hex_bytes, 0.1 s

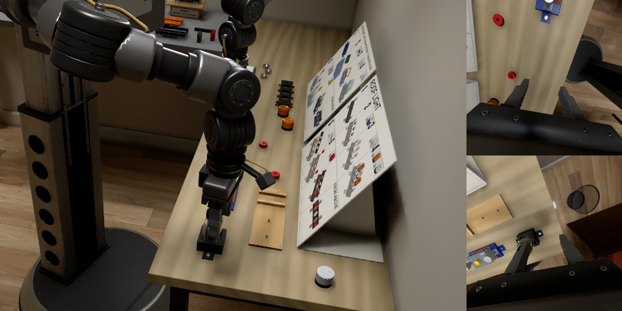R 35 646 767, 0 100 0, -30 0 -95, 59. L 52 642 1231, 1 100 0, -99 1 14, 60. Base. Camera 773, 5 54 84, 100 -9 0

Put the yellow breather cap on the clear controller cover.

800800800800800800759800800800800800800749800800800
